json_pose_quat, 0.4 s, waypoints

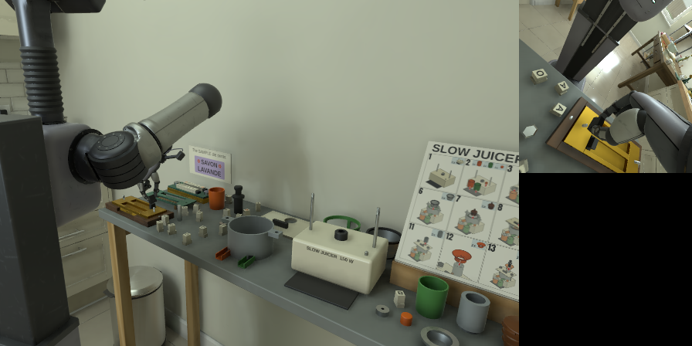R 402 3 923, 14 -8 -99, -86 49 -17, 6, tips 13 27 104, 13 52 105, 5 38 53, -8 36 47. Base. Camera -548 -673 1331, 91 30 -28, 32 -95 2
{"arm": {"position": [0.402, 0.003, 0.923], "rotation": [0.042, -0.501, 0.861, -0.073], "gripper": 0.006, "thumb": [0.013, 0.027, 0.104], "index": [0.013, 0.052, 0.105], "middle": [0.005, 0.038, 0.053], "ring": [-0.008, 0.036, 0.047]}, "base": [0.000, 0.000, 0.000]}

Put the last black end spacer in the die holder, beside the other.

{"arm": {"position": [0.398, 0.042, 0.897], "rotation": [0.054, -0.570, 0.817, -0.074], "gripper": 0.000, "thumb": [0.014, 0.040, 0.099], "index": [0.015, 0.040, 0.100], "ring": [-0.008, 0.035, 0.047]}}
